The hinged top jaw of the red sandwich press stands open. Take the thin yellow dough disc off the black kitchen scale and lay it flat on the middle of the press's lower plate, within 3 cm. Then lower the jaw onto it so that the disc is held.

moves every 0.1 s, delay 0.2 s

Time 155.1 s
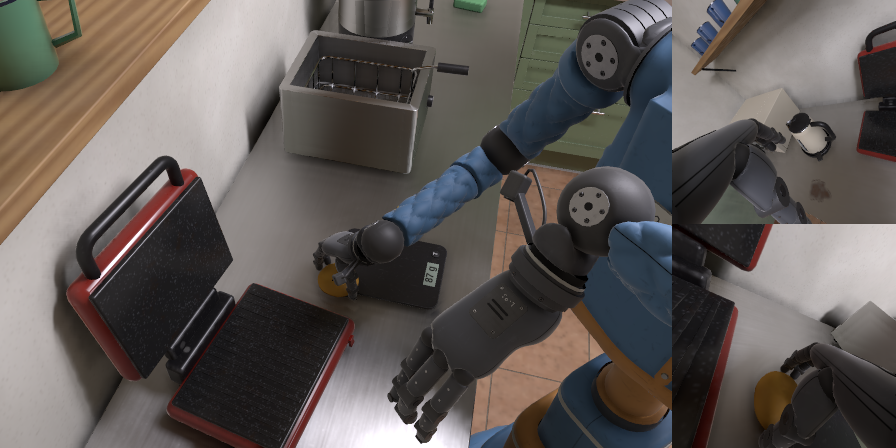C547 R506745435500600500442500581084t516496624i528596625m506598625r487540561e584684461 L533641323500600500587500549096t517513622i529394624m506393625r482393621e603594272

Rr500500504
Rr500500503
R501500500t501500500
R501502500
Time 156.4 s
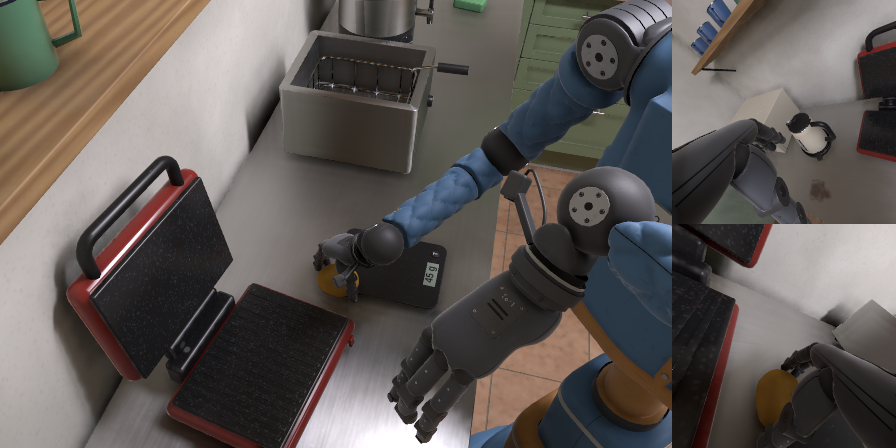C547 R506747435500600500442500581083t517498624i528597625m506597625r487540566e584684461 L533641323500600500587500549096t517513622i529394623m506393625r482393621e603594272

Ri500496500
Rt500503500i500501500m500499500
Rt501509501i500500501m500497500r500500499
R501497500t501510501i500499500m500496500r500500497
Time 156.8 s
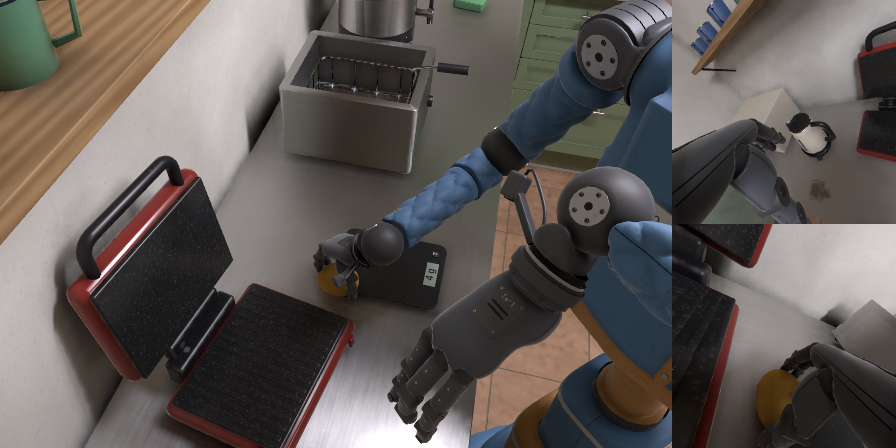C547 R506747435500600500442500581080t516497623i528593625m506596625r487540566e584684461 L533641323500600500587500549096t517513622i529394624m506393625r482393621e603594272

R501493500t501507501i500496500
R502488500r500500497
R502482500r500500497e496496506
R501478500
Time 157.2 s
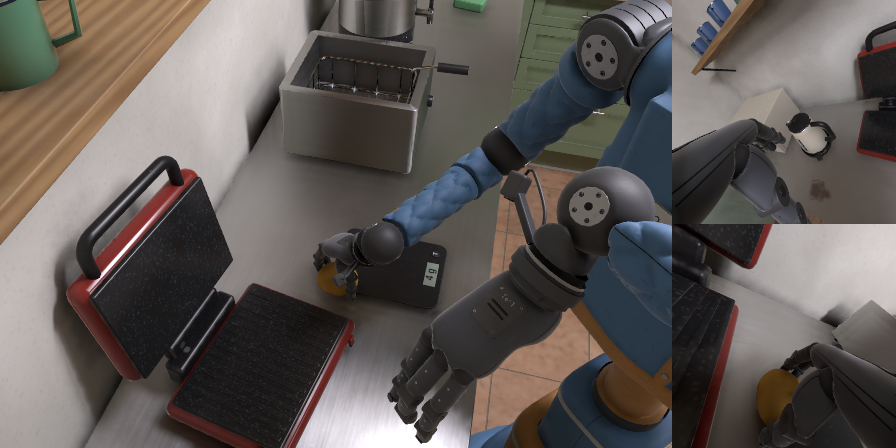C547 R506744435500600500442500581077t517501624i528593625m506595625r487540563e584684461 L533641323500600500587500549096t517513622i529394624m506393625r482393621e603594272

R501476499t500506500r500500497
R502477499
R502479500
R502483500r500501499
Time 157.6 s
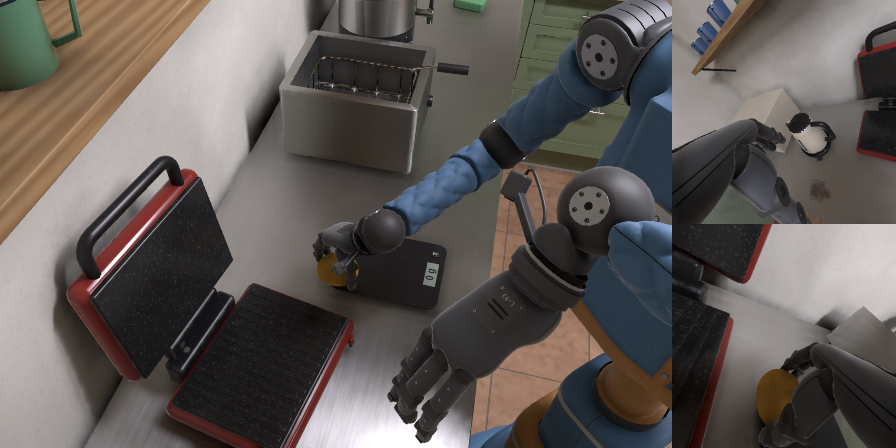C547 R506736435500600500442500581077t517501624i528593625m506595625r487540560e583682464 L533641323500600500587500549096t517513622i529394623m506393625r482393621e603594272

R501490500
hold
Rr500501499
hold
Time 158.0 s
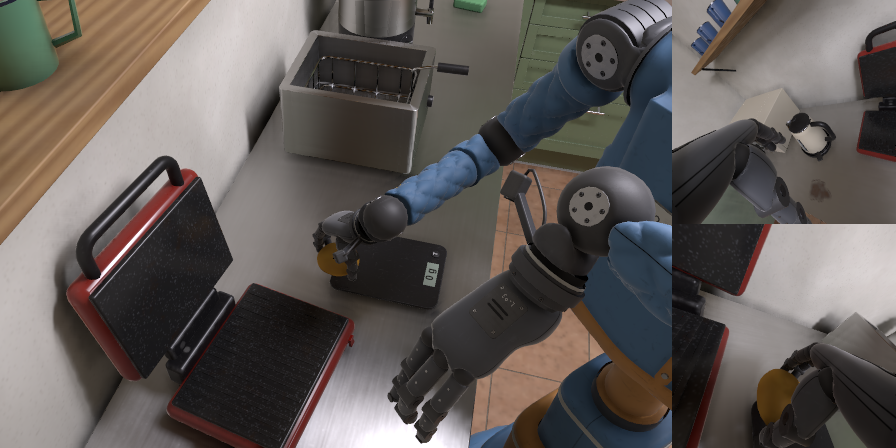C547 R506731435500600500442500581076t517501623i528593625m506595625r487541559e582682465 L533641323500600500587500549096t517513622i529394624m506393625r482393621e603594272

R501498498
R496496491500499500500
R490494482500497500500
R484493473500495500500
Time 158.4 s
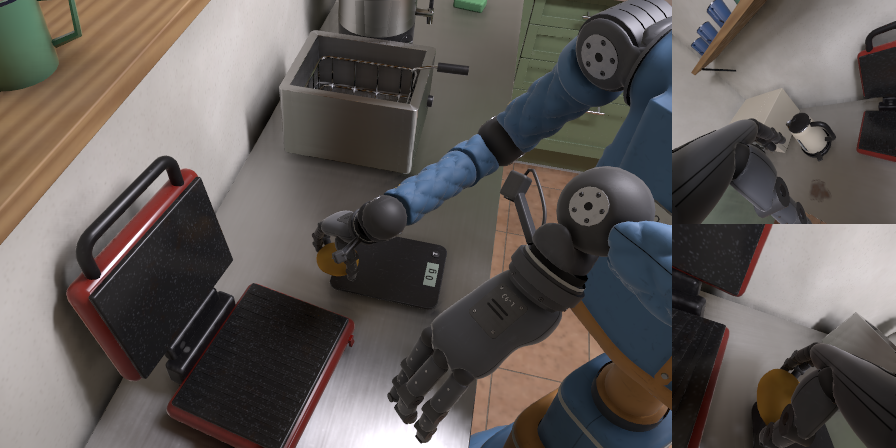C547 R504730433500600500441500581076t517501623i528593625m506595625r487542558e581682464 L534641323500600500587500549096t517513622i529394624m506393625r482393621e603594272

R480492467500494500500
R476492463500492501500e473499475
R474492460500490501500e472496473
R474493458500490500500e473495469
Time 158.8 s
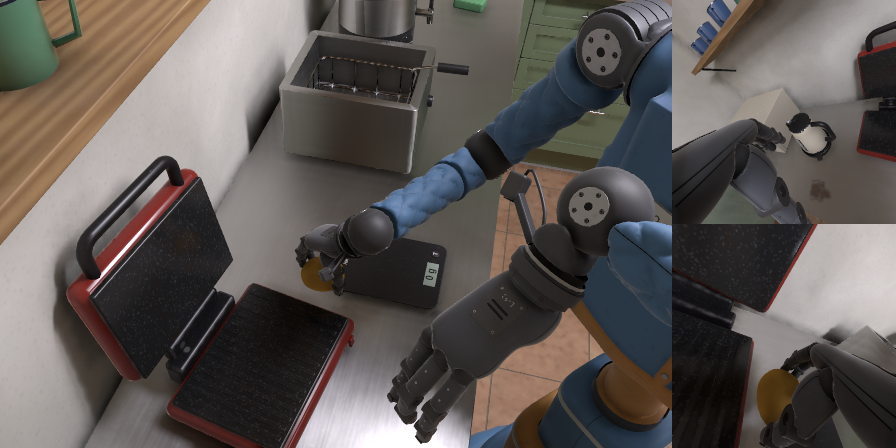C547 R496728420500600500434500575076t517501623i528593625m506595625r487542558e572683454 L533641323500600500587500549096t517513622i529394624m506393625r482393621e603594272

R474494458500490500500
R475496459500490500500
R476497462499492501500
R479498466499494501500
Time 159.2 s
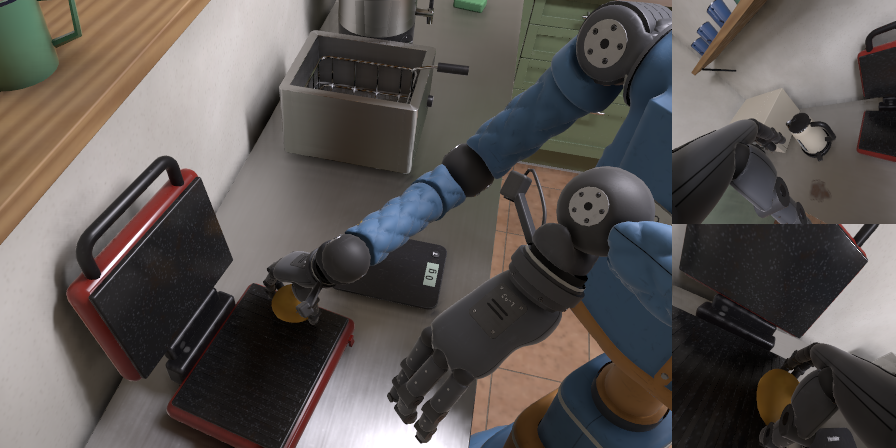C547 R484726402501600501423500564076t517501623i528593625m506595625r487542558e561680440 L533641323500600500587500549096t517513622i529394623m506393625r482393621e603594272

R482500470
R486506476500498501500
R491512483
R496515491
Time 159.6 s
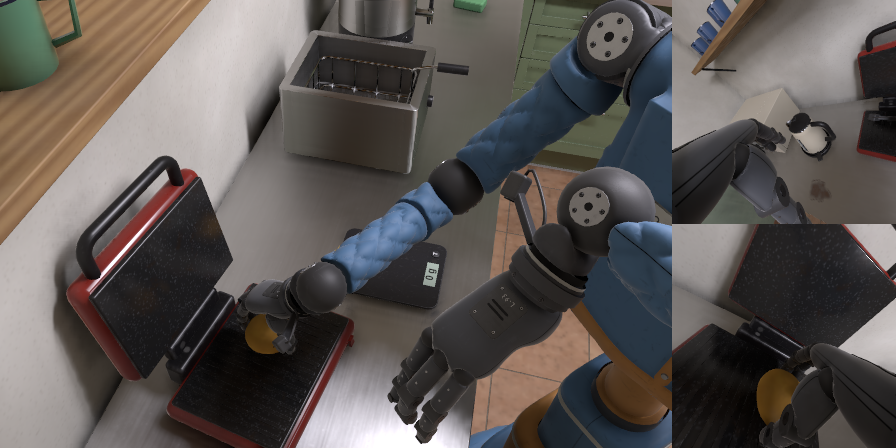C547 R475728388500600500419500559076t517501623i528593625m506595625r487542558e554676427 L533641323500600500587500549096t517513622i529394624m506393625r482393621e603594272

R499515497
R501511500
R501506500t499504500i500499500m500497500
R501503500t500501500m500499500
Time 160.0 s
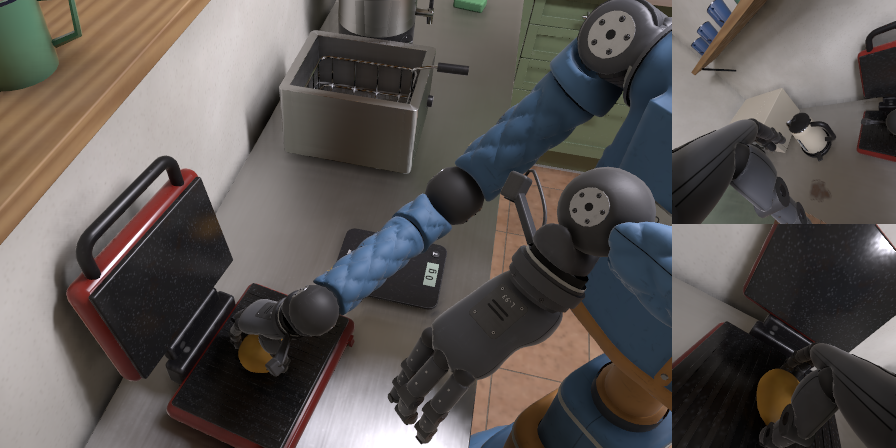C547 R473735386499600500419499559076t517501623i528593625m506595624r487542558e554675422 L533641323500600500587500549096t517513622i529394623m506393625r482393621e603594272

Rt501500500i500501500m500501500
R502503500t501499500i500502500m500502500
Rt500498500i500503500m500503500
Rt501498500i500503500m500504500
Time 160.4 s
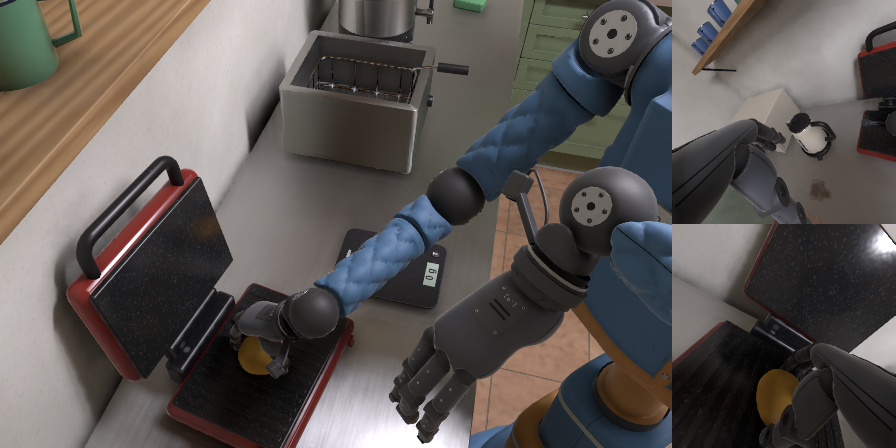C547 R473735386499600500419499559079t517499623i528595625m506596624r487542558e554675422 L534641323500600500587500549096t517513622i529394624m506393625r482393621e603594272

Rt501493500i501505500m500507501r500500501
Rt501493500i500505500m500509501r500499505
Rt500493500m500510501
Rt500498500m500509500r500499505
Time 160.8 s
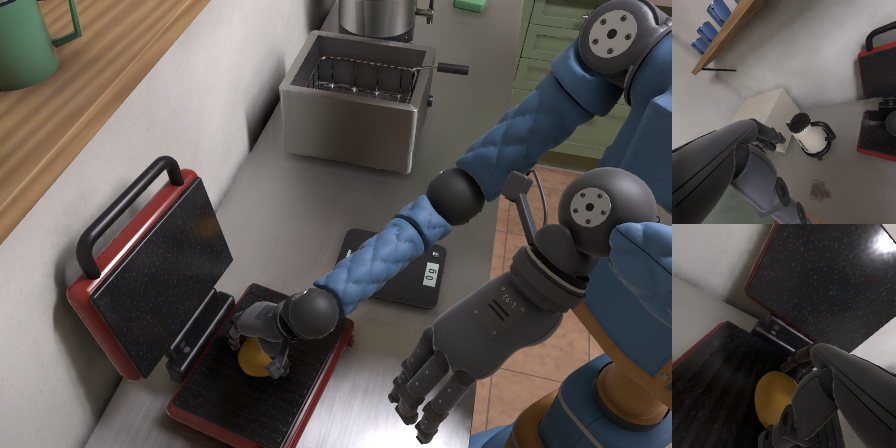C547 R473735385499600501419499559091t517493623i529601625m506600624r487541561e554675421 L534641323500600500587500549096t517513622i529394623m506393625r482393621e603594272

Rt500501500m500507500r500499504
hold
Rr500500502
Rt499502501m500502500
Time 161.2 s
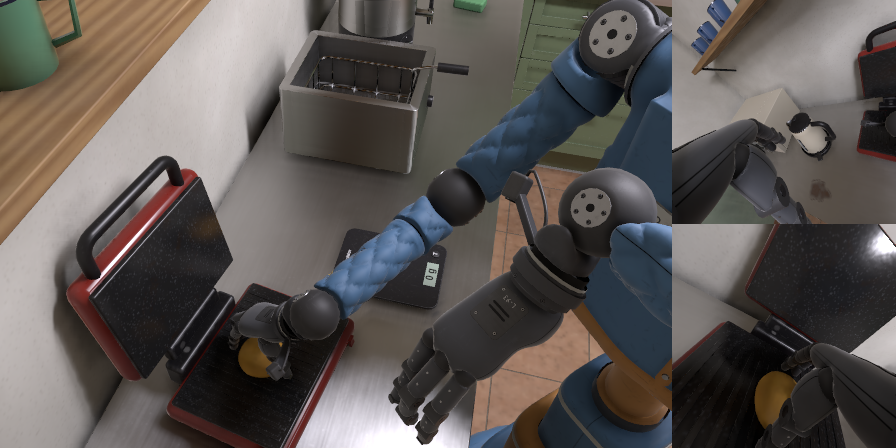C547 R473735385498600501419498559095t517492623i529601625m506606624r487540565e554675421 L534641323500600500587500549096t517513622i529394623m506393625r482393621e603594272

Rm500501500r500500501
R502500502
R502491502m500499500
R502480503t500503500i500497500m500495500
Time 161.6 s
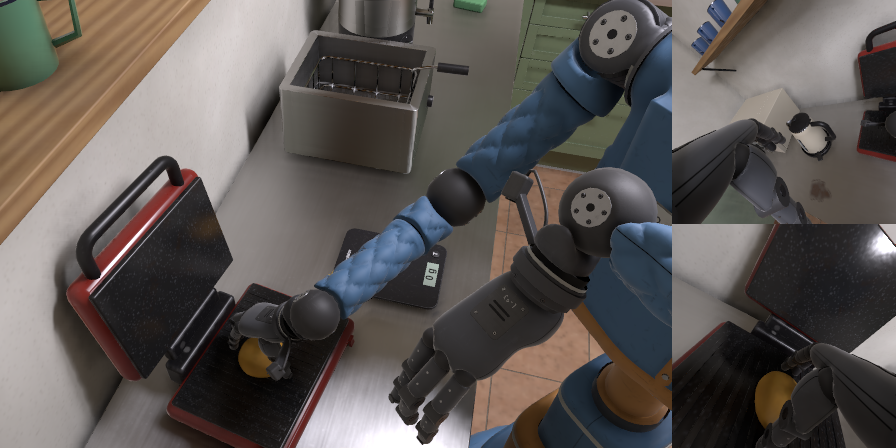C547 R473735385499600501419499559094t517493624i529601625m506607624r487540567e554675421 L534641323500600500587500549096t517513622i529394624m506393625r482393621e603594272

R501467502500500501500t500508500i499491500m500489500
R499458502502499503500t500511500i499488500m500488500e492495509
R494452503505497507500t500510500i499489500m500488500e490493510
R488450506507497512500t500509500i499489500m500488500e490492509
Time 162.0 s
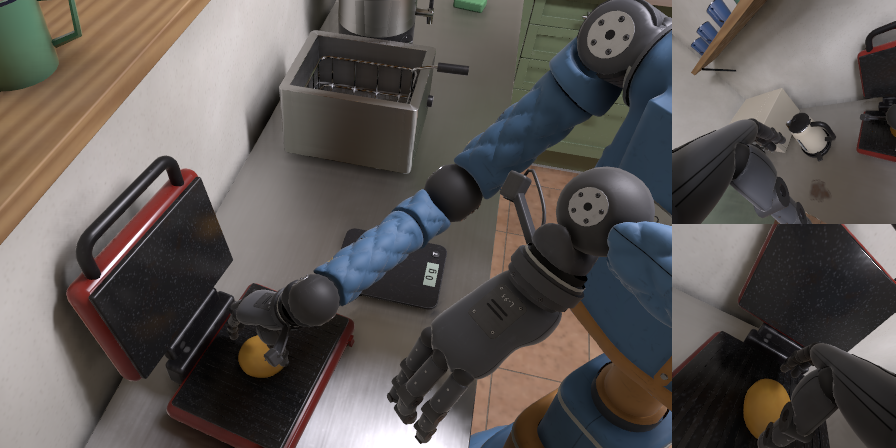C547 R472720386495600503419495558074t517503624i528591625m506595624r487540567e552675425 L534641323500600500587500549096t517513622i529394624m506393625r482393621e603594272

R485452508508496514500t500511500i499489500m500488500
R483455509509495515500t500511500i499489500m500488500
R483457509510496515500t500509500i500495500m500489500
R483459509509496515500t500501500i500496500m500495500
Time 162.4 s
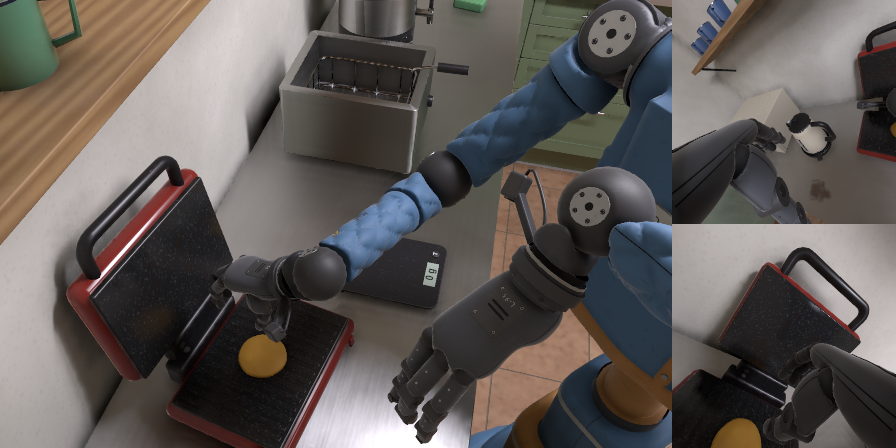C547 R464699390474595514419470550047t517515624i526577625m506580625r487540567e549672431 L533641323500600500587500549096t517513622i529394624m506393625r482393621e603594272

R483459509509495516500t500502500m500496500
R482458509509495516500i500497500m500499500e489487512
R482456510509496515500t500506499i500496499m500497499r500500498
R481455511508496513500t500502500i500499500m500499500r500501500
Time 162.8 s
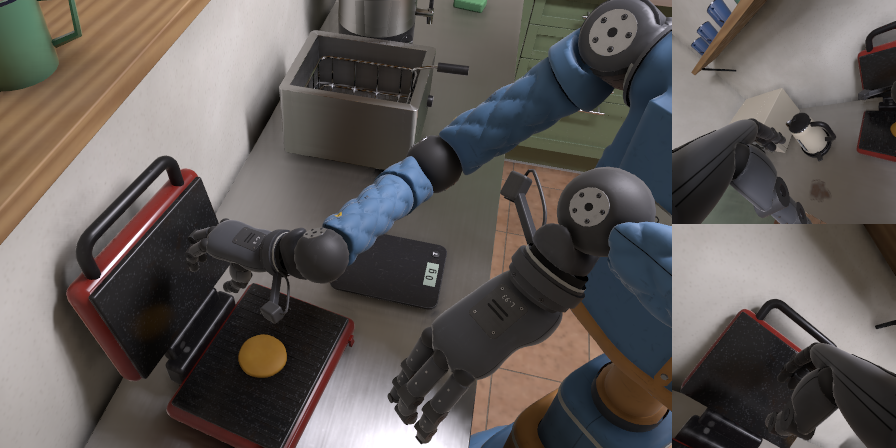C547 R456683394454586523425448541042t517517624i526575625m506575625r487540567e545667436 L533641323500600500587500549096t517513622i529394624m506393625r482393621e603594272

R481456510506497510500i500501500r500500501
R482459509504498507500t500499500r500500501
R482465509m500501500
R482471509i500501500
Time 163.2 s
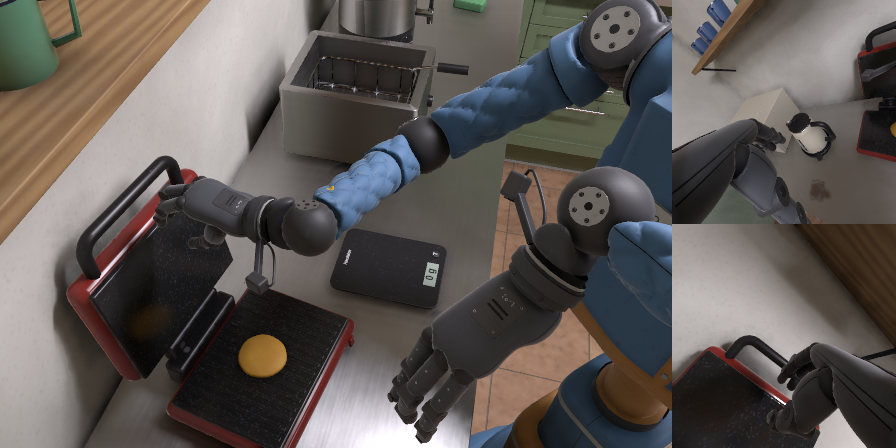C547 R445663399440574529433433531039t517519624i526574625m506575624r487540567e540661439 L533641323500600500587500549096t517513622i529394624m506393625r482393621e603594272

R482479509e489485499
R483487509
R486493508
R490497506
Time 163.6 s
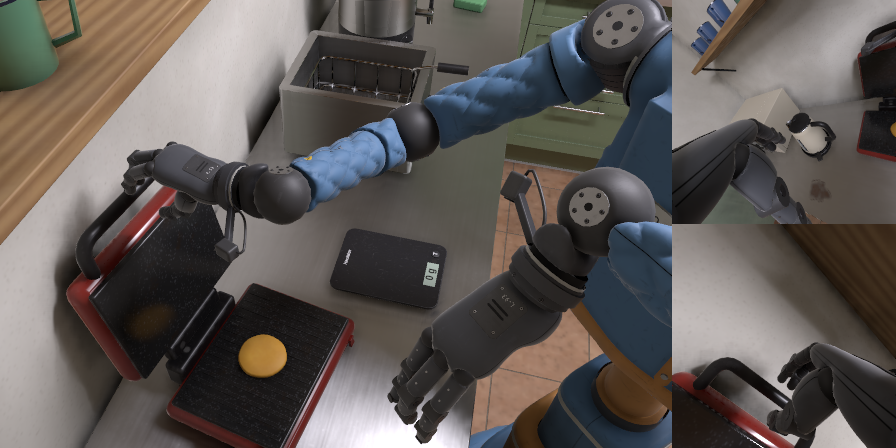C547 R437656403440574529432433531040t517519624i526575625m506575624r487540567e535655439 L533641323500600500587500549096t517513622i529394624m506393625r482393621e603594272

R495498503
hold
hold
hold
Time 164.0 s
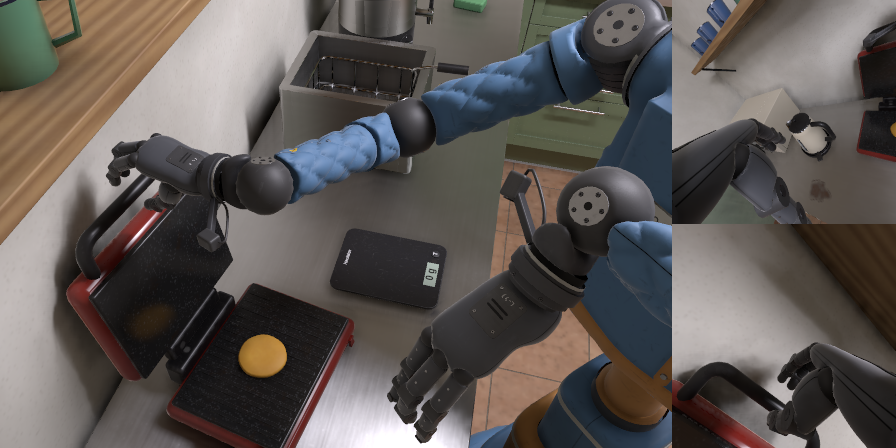C547 R434655405440574528433433531040t517519624i526575625m506575624r487540567e534654438 L533641323500600500587500549096t517513622i529394624m506393625r482393621e603594272

hold
R495507502500499500500
R489515504t500503500i500497500m500498500
R488517505t500505500i500495500m500495500
R489513505t500505500
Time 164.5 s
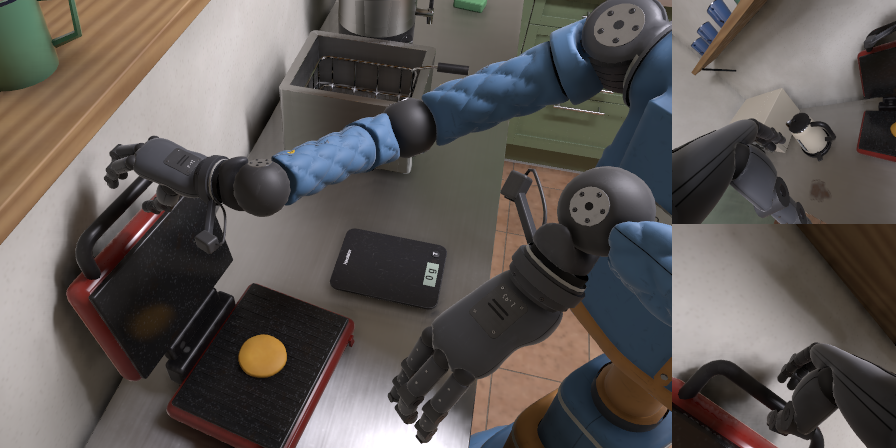C547 R431659406440575528432433531039t517519624i526575625m506575624r487540567e535654438 L533641323500600500587500549096t517513622i529394623m506393625r482393621e603594272

R492510504t500505500i500495500m500495500
R496506502t500500499i500499500m500500501
R499502501t500504499i500497499m500498499r500500499
Rt500501500i500498500m500498500r500499500
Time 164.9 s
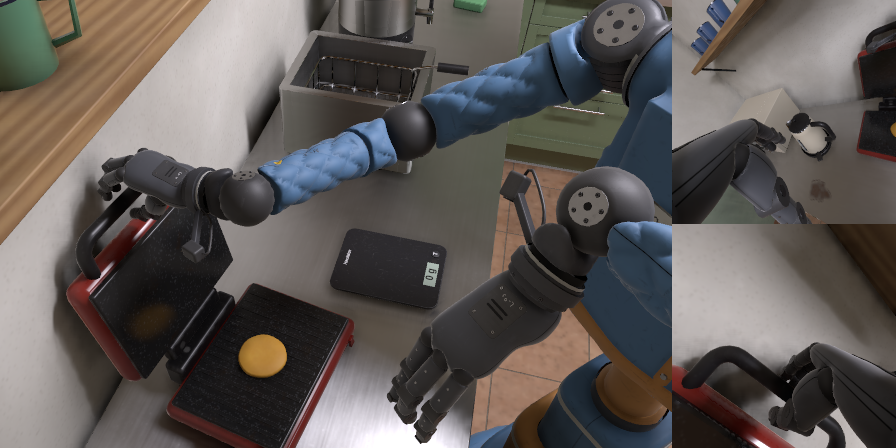C547 R426665408439575528432433531028t517524623i526569625m506570625r487540567e534654436 L533641323500600500587500549096t517513622i529394623m506393625r482393621e603594272

Rt500502500m500498499r500500499
Rt500506499i500497500m500497499r500500498
Rt500503500i500497500m500496500r500500501
Rt500503501i500495500r500500501
Rt500501501m500497501
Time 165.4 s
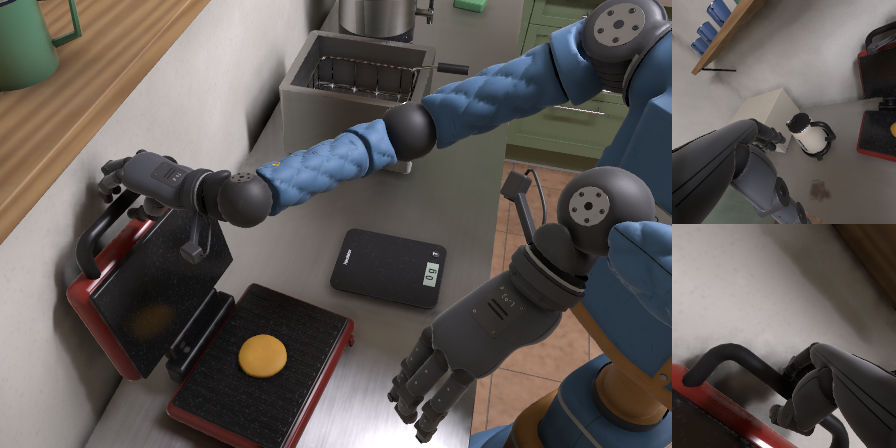C547 R426665408439574528432433531019t517530623i525565624m506566624r487540565e534654436 L533641323500600500587500549096t517513622i529394623m506393625r482393621e603594272

Rt500503500i500495500m500496500
Rt500505500i500495500m500495500
Ri500495500m500495500
Rt500504500i500495500m500496500
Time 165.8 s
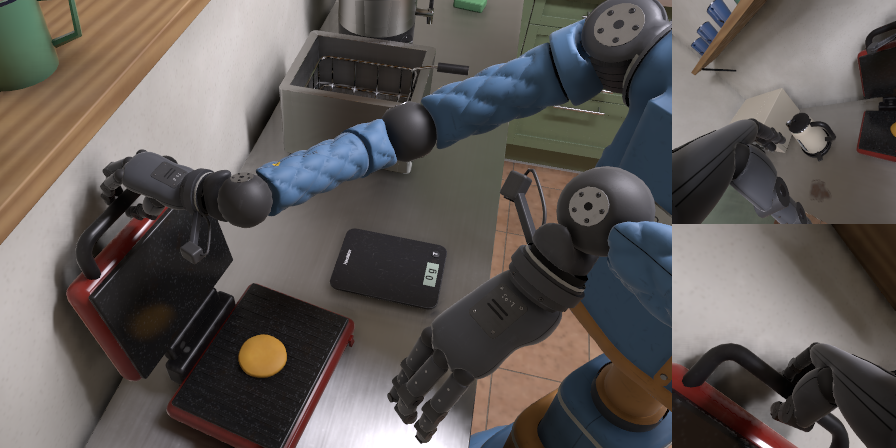C547 R426665408439574528432433531014t517531623i525561625m506562624r487540567e534654436 L533641323500600500587500549096t517513622i529394623m506393625r482393621e603594272

Rt500504500i500495500m500495500
Rt500505500i499495500m500495500
Rt500503500i500500499m500495500
Rt500501500i500498499m500498500
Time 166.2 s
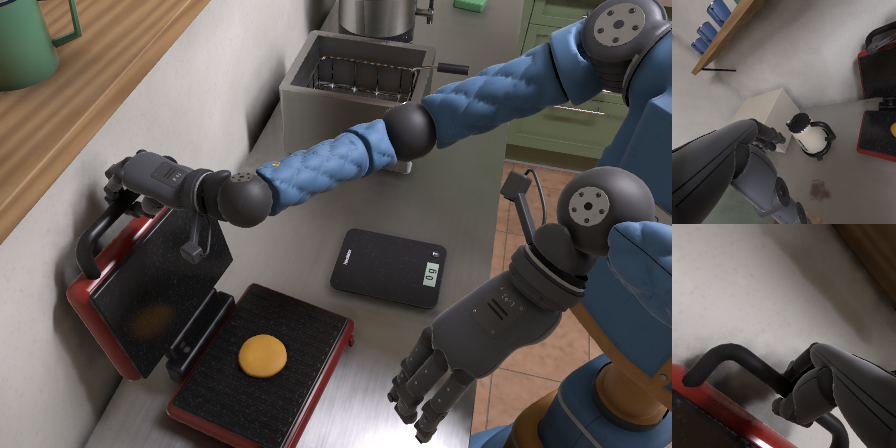C547 R426665408439574528432433531004t517536624i524556625m506557625r487540567e534654436 L533641323500600500587500549096t517513622i529394623m506393625r482393621e603594272

Rt501506498i500494498m500499499
Rt501511496i499492498m500498498r500500497
R503498499t501514495i499490497m500496497
R509496496m500497498r500500497
R516494493500500501500t501511496r500500497
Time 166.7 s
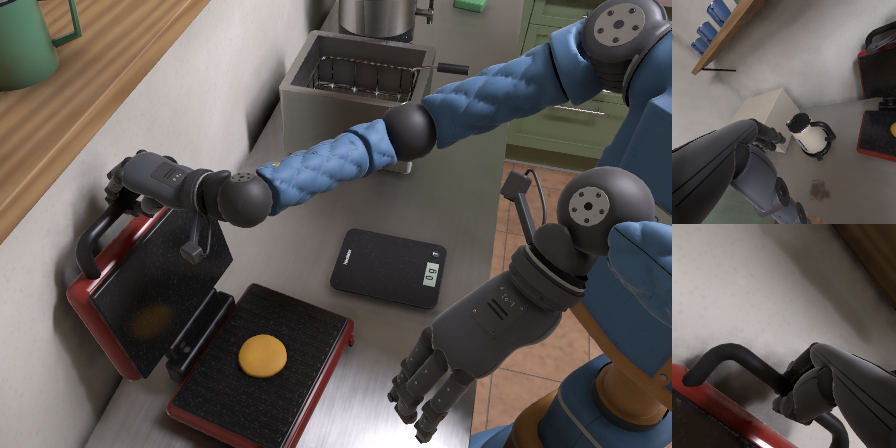C547 R426665408439574528432433531000t517539623i524556625m506551623r487540564e534654436 L533641323500600500587500549096t517513622i529394623m506393625r482393621e603594272

R523494490501499502500r500500497
R529494488501500503500r500500497
R535495485502500503500e508509505
R539496483502500504500t501510497r500501497e509510504
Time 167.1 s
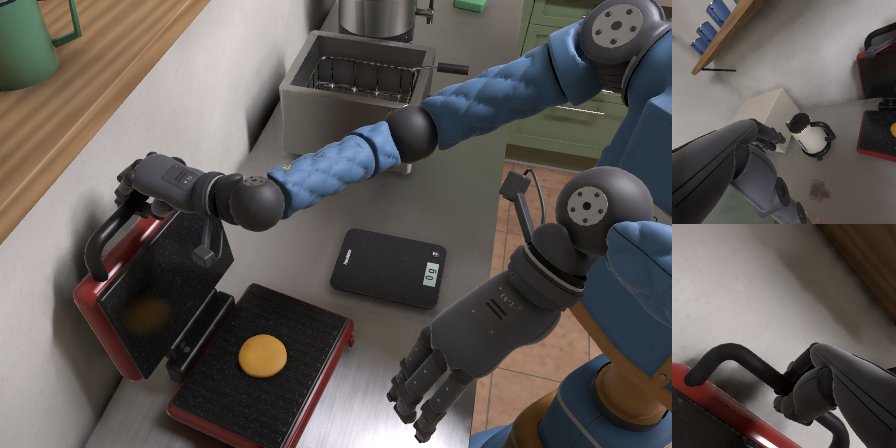C547 R433664404438573528434432530000t517539623i524555625m506550622r487540561e537658439 L533641323500600500587500549096t517513622i529394623m506393625r482393621e603594272

R543499481502500504500e511514502
R547503479502500505500e512516499
R548505479503500505500r500501498
R547508479503500505500
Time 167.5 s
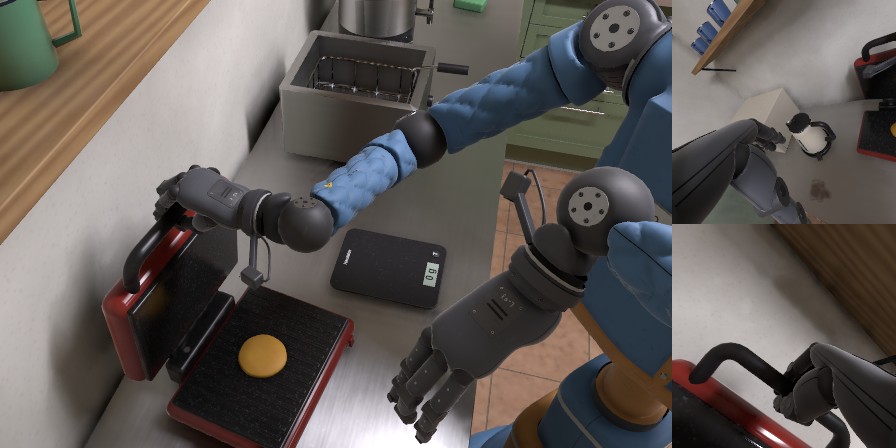C547 R450664397433568530438427528000t517539623i524554625m506550622r487541558e542664441 L533641323500600500587500549096t517513622i529394624m506393625r482393621e603594272

R545512480502500505500
R545515480502500504500
R544518480502500504500t501512496i500495498r500501500e514515489
R543520481502500504500e520518487
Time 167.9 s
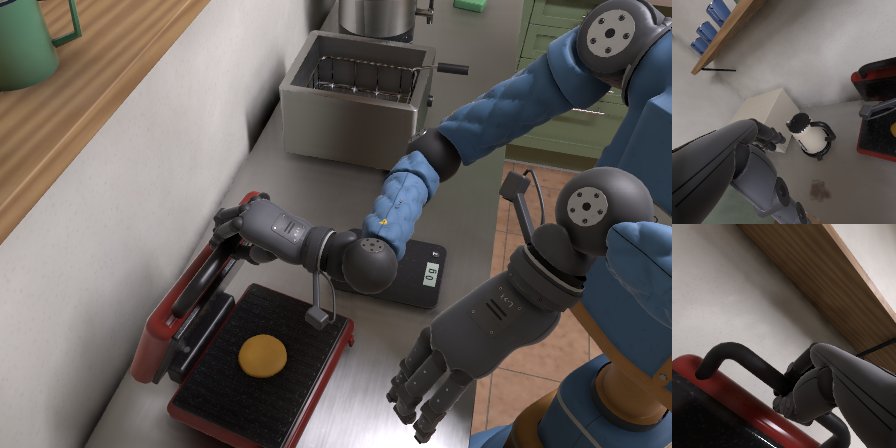C547 R469670388428561532444421525000t517538623i524552624m506550622r487542557e550672438 L533641323500600500587500549096t517513622i529394623m506393625r482393621e603594272

R541523481i500497499e532525482
R540527482e535525481
R537531483i500495498e530519484
R534534485e532517483
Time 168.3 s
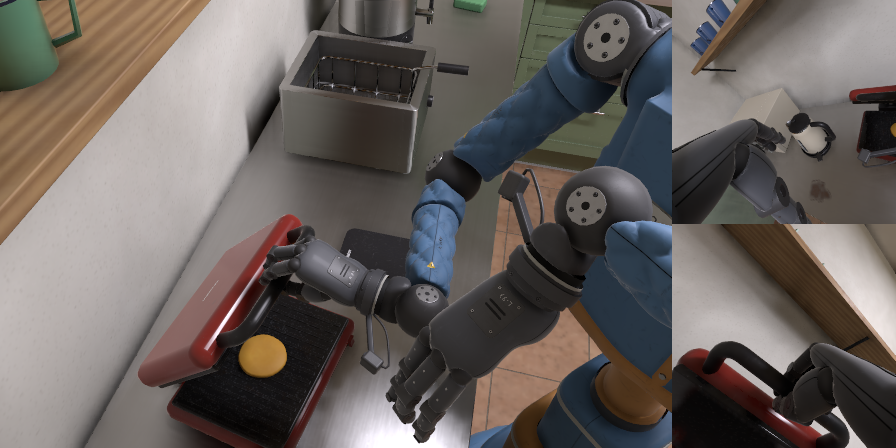C547 R488684380425557534448418523000t517538623i524554625m506550622r486543557e562682433 L533641323500600500587500549096t517513622i529394623m506393625r482393621e603594272

R531537486
R528539487
R524539489
R521539490
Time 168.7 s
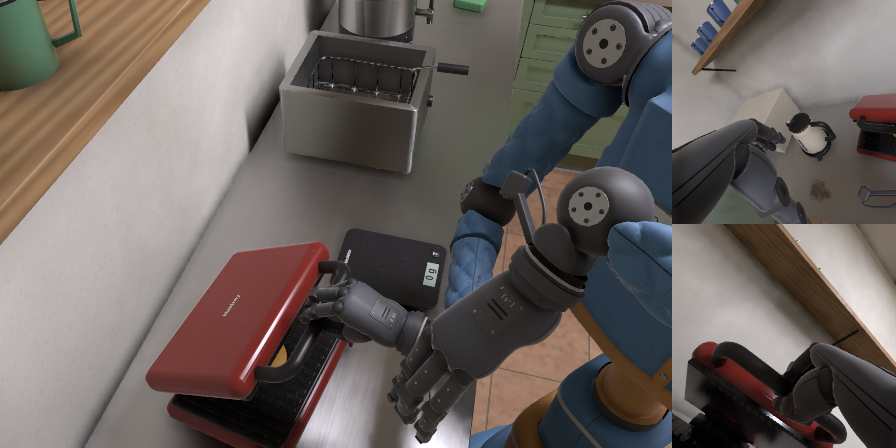C547 R499698375425557534448418523000t517538623i524554624m506550622r486543557e574687427 L533641323500600500587500549096t517513622i529394623m506393625r482393621e603594272

R517537492
R514534494
R511531495
R509528495
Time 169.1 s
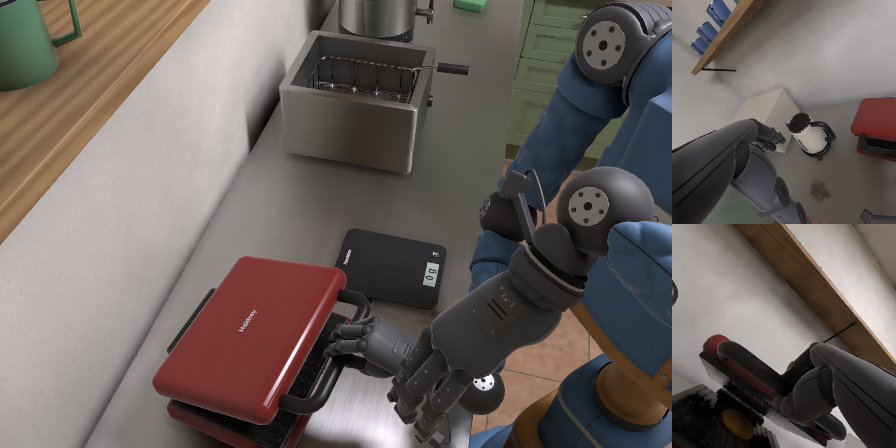C547 R507717371425556534449417523000t517538623i524554624m506550622r486543557e580689421 L533641323500600500587500549096t517513622i529394624m506393625r482393621e603594272

R508524496
R506521497
R505517497
R504513498
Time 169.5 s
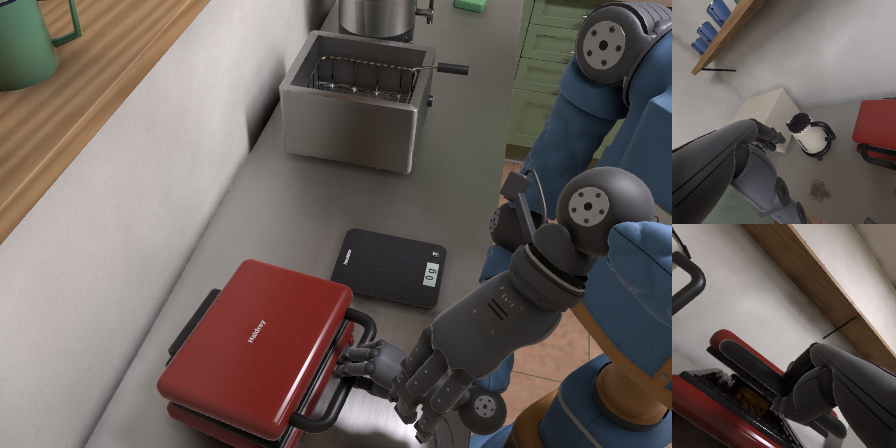C547 R509729370425556534449417523000t517538623i524554625m506550622r486543557e582689415 L533641323500600500587500549096t517513622i529394623m506393625r482393621e603594272

R504510498
R503508499t501509497i500495498
R503504499t500503499i500498500
Rt500499500i500500499m500501500
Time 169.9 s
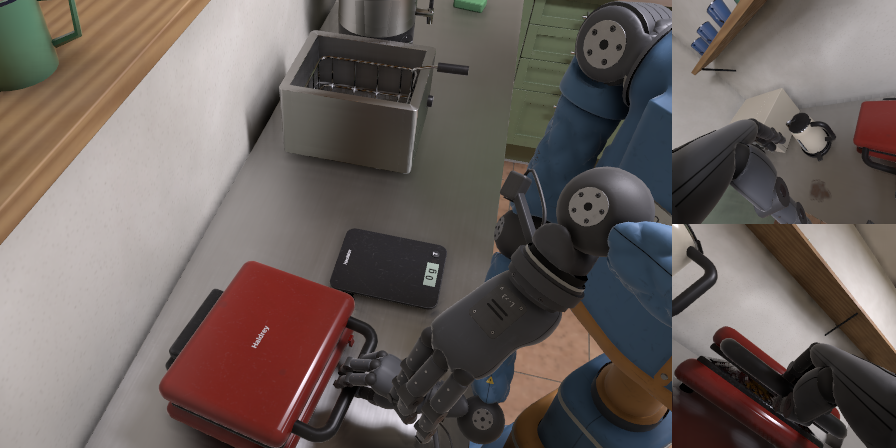C547 R509734370425556534449417523000t517538623i524555625m506550622r486543557e583688411 L533641323500600500587500549096t517513622i529394623m506393625r482393621e603594272

Rt500497500i500500499m500502500
Rt500497500i500500499m500502500
Rt500497500i500501500m500503500
Rt500494500i501506500m500507500r500499502
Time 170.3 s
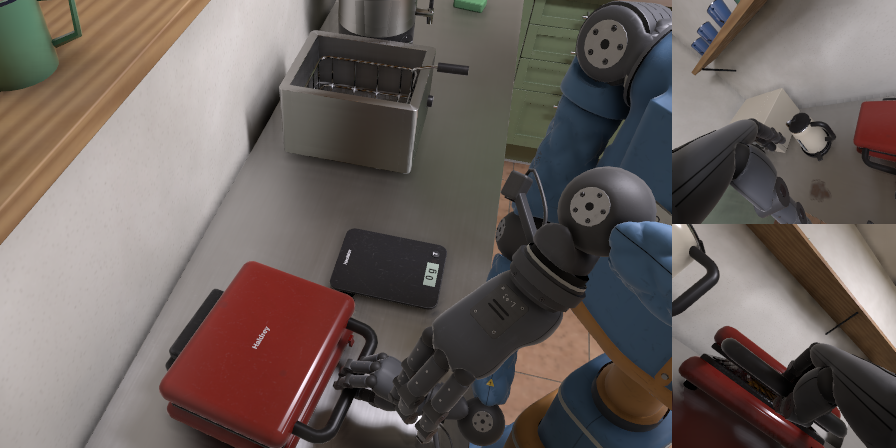C547 R509734370425557534448418524001t517537623i524557624m506552622r486543557e583688411 L533641323500600500587500549096t517513622i529394623m506393625r482393621e603594272

Rt500489500i501513499m500516501r500499505
Rt500484500i501515499m500522501r500498506
Rt500488501i501513500m500516502r500498506
Ri501506501m500507502r500499505
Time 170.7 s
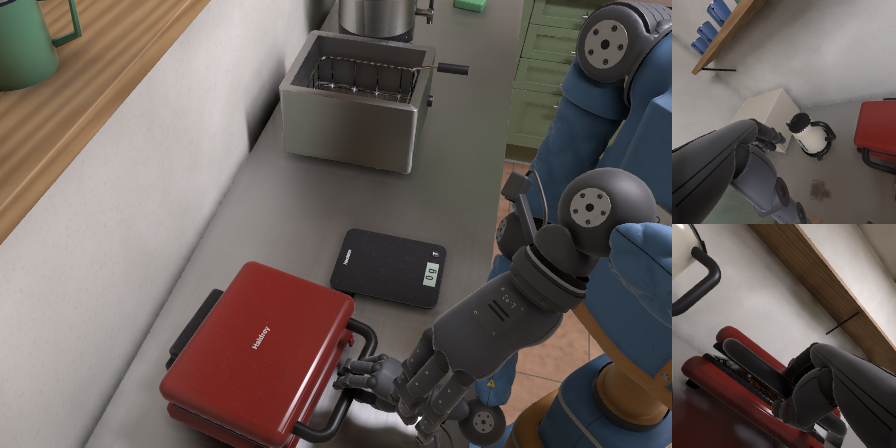C547 R510734369425557534448418523020t516528623i525566624m506564623r487542560e583688411 L534641323500600500587500549096t517513622i529394624m506393625r482393621e603594272

Rm500501501
Rr500500502
hold
Rr500500501
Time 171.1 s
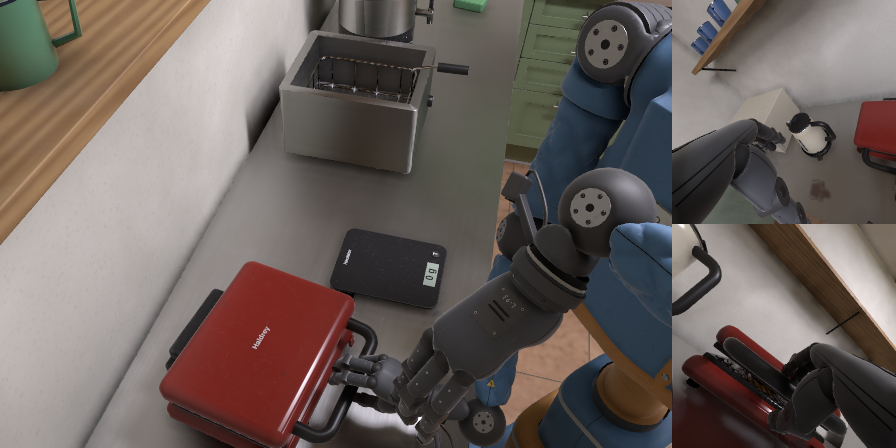C547 R510735370425557534448418523040t516519624i526575625m506575625r487540566e583688411 L534641323500600500587500549096t517513622i529394623m506393625r482393621e603594272

hold
R501498501
hold
R501498500
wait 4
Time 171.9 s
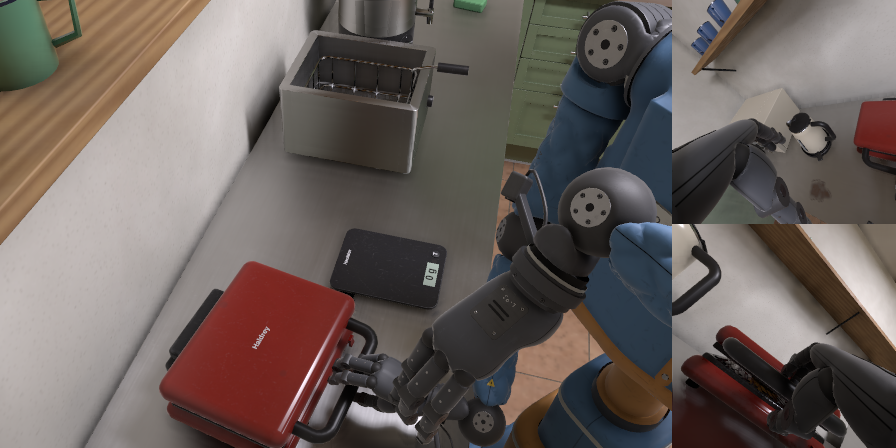C547 R509734370425557534448418523040t516519624i526575625m506575625r487540567e583688411 L534641323500600500587500549096t517513622i529394624m506393625r482393621e603594272

R501499501
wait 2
R505495499
R511490496
R517485494
R520480492499500500500t500498500i500502500m500502500
R518471493498500496500t500492500i501508500m500508500
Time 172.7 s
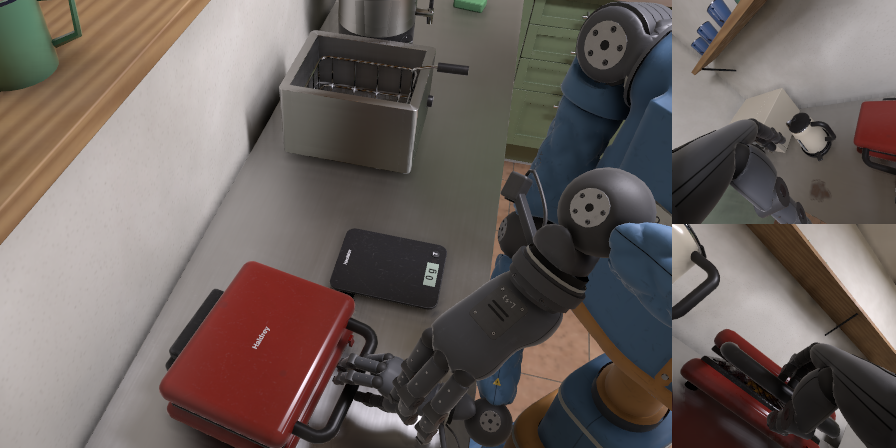C547 R515730367426558534447418524040t516519624i526575625m506575625r487540567e585689413 L534641323500600500587500549096t517513622i529394624m506393625r482393621e603594272

R513464495496500491500t500487500i501513500m500513500e501503516
R508464498495500488500t501483500i502516500m500516500e499502515
R506467498494500487500t501482500i502517500m500517500e499501509
R505471499495500489500t500483499i501514500m500518500
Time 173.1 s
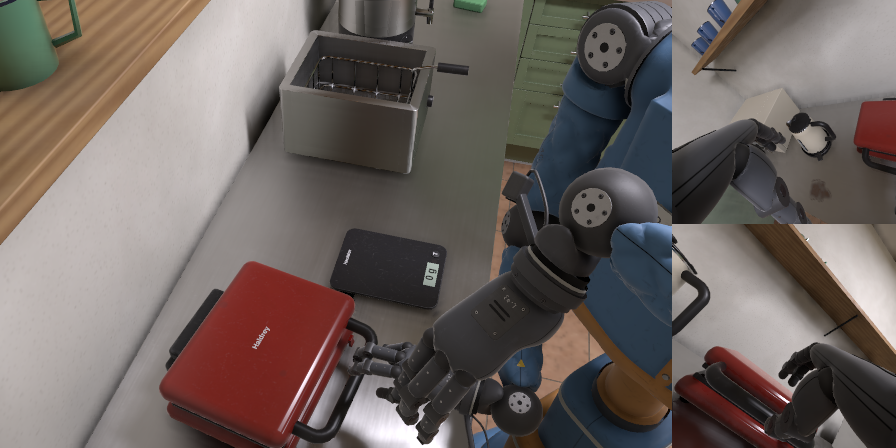C547 R520716365435570529436429528070t517504624i528590625m506590625r487540567e586690419 L534641323500600500587500549096t517513622i529394624m506393625r482393621e603594272

R504475499496500492500t500487497i501510499m500514499
R504481499497500494500t500492498i501507498
R503485499498501496500m500503500
hold
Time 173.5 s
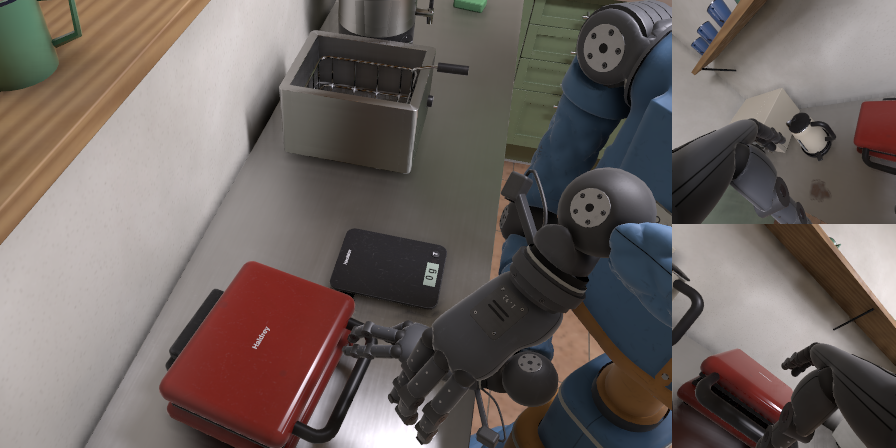C547 R522708364444579525428438532096t517489622i529602625m506606624r487540567e587691421 L534641323500600500587500549096t517513622i529394623m506393625r482393621e603594272

R501497500
hold
hold
hold
